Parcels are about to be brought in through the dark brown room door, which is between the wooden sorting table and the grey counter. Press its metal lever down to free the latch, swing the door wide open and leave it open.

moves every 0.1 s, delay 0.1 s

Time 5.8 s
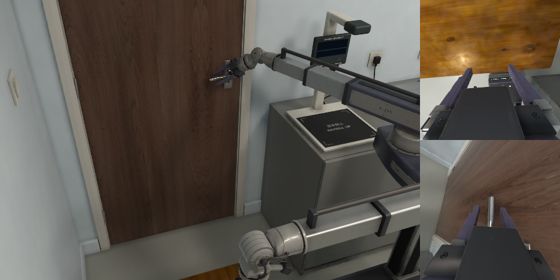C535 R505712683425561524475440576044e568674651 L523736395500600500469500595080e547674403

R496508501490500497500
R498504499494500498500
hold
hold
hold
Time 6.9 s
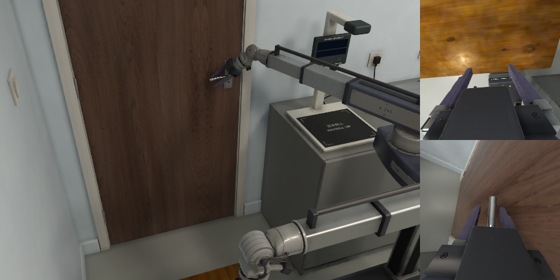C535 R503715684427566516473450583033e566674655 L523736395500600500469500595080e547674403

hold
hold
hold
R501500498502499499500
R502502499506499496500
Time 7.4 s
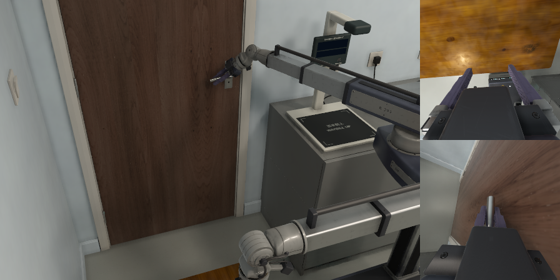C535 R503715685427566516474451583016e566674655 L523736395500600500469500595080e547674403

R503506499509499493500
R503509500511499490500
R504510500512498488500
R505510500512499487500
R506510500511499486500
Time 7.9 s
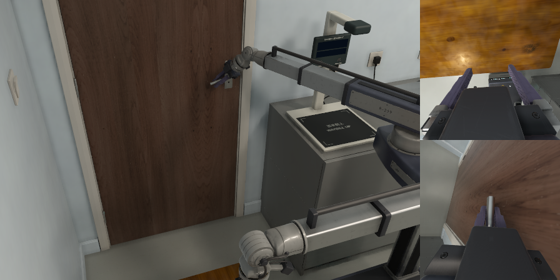C535 R505720686438574527462442573016e560674650 L523736395500600500469500595080e547674403

R507510500509500485500
R508510500508500485500
R508509500507501484500
R508508500506501485500
R507506501504502487500
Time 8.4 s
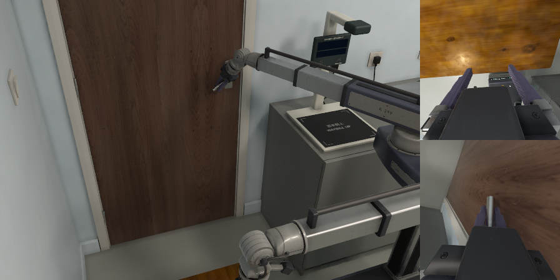C535 R509726687461584537445446564016e551674646 L524736395500600500469500595080e547674402

R505505501502502490500
R503502497
R503500491500502499500
R504499482500504500500
R505499474500505501500
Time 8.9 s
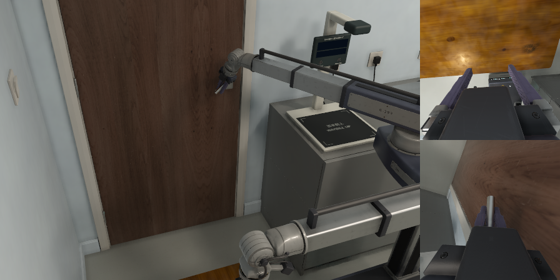C535 R511728685472587540441452564016e547674642 L523736395500600500469500595080e547674403

R506499465500506501500
R506498458500507502500
R504497450500508504500
R502495445500509507500
R499493443500509510500
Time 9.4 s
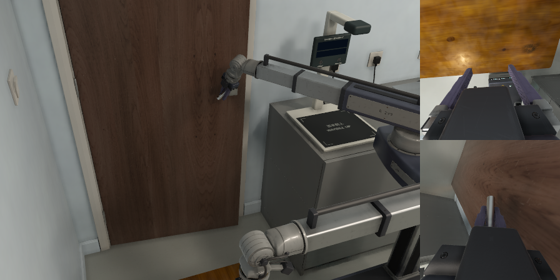C535 R514728664474586543451450571016e551674620 L524736395500600500469500595080e547674403

R496491445500509512500
R493490445500509514500
R491489446499510516500
R490488446498510516500
R489488448498510516500
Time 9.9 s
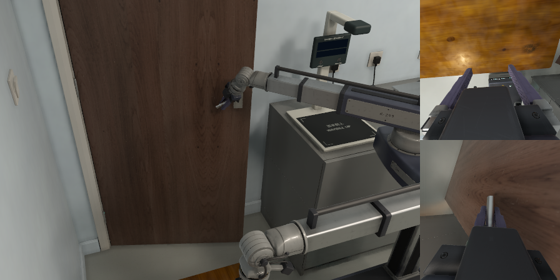C535 R511723636462579548477442578016e557674592 L523736395500600500469500595080e547674403

R488487447497510517500
R487488447496511517500
R486489446495510515500
R485490447495510514500
R484492447495509511500
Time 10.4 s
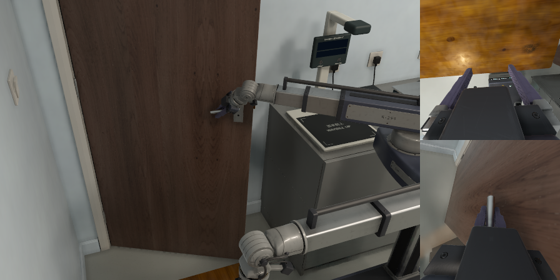C535 R504717609451569553510444582016e559674566 L523736395500600500469500595080e547674403

R483495447496508508500
R482497447497508505500
R480499448498508502500
R479500449499508500500
R478500451499508500500
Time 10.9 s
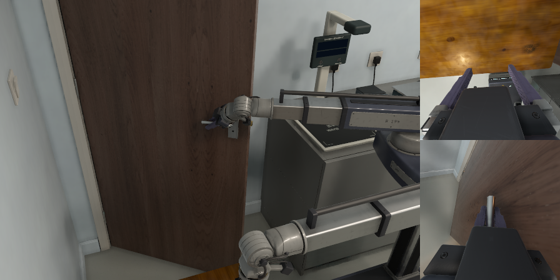C535 R495715582454566559531450581016e547674540 L523736395500600500469500595080e547674403

R476500453499507500500
R474499454500507500500
R473499454500508500500
R471499454500508500500
R469500456499508500500
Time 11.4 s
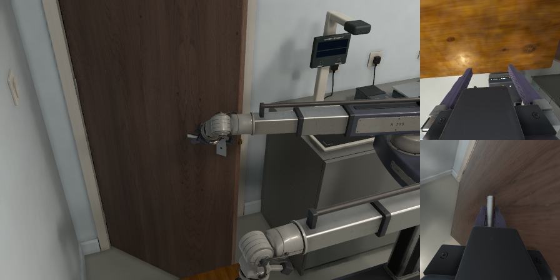C535 R481715557465566566545450574016e526674516 L523736395500600500469500595080e547674403

R467499457500508500500
R466499458500508500500
R466499461500507500500
R469499466500506500500
R473499472500505500500
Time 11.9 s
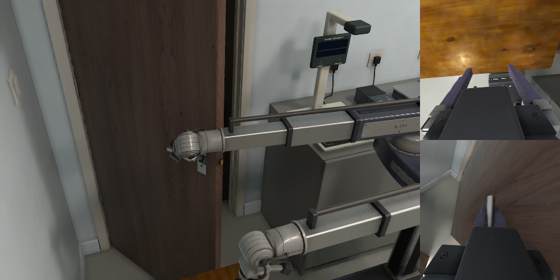C535 R463715536477566571558450565016e500674495 L523736395500600500469500595080e547674403

R478499478500504500500
R483499483499503500500
R489499488500502500500
R493499492
R497498496
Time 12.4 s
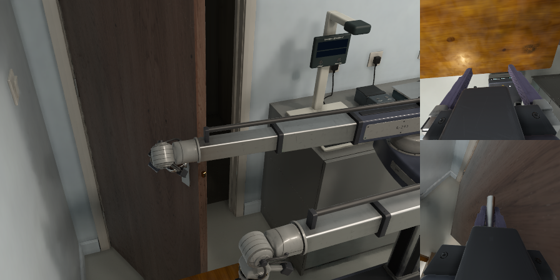C535 R453715526484566573563450559016e487674486 L523736395500600500469500595080e547674403

R499498498500499500528
R501499499
hold
hold
hold
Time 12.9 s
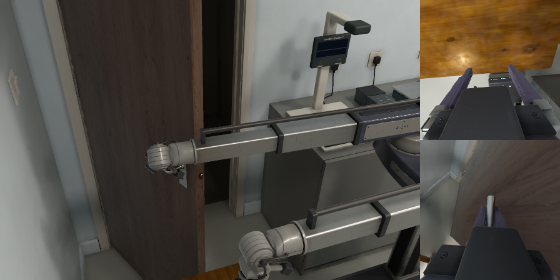C535 R452715525484566574563450559018e487674485 L523737395500600500469500595080e547674403

hold
hold
hold
hold
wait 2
R504492490503497503500
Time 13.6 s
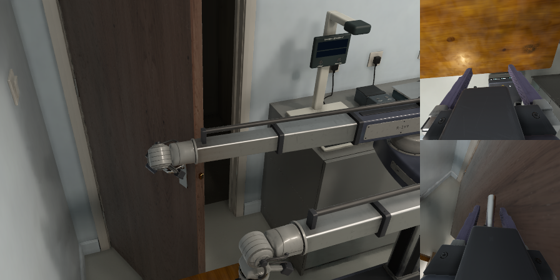C535 R452716525483566573563450560044e487674486 L523736395500600500469500595080e547674403

R508485478507494505500
R517481466509492506500
R525480461508490507500
R532483458506489508500
R536487459503489507497
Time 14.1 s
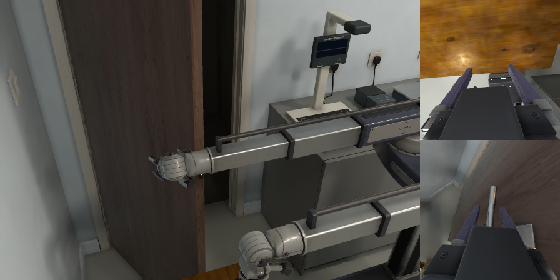C535 R460709510467555577559449562044e507674469 L523737395500600500469500595080e547674403

R540491462501489507500
R543493467500489506500
R546494480499489506500
R548495494498490505471
R546495513498491505500
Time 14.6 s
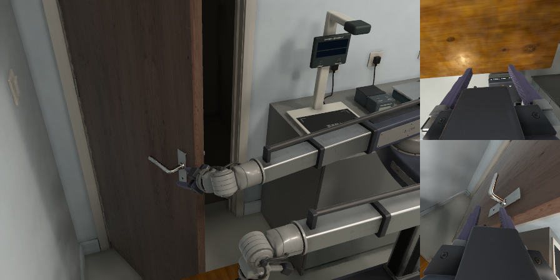C535 R482705494446549568551455573037e541674464 L523736394500600500469500595080e547674403

R542494527499491505468
R536494539499491505500
R527493545499492505500
R511492548499491505500
R496491548499490506500
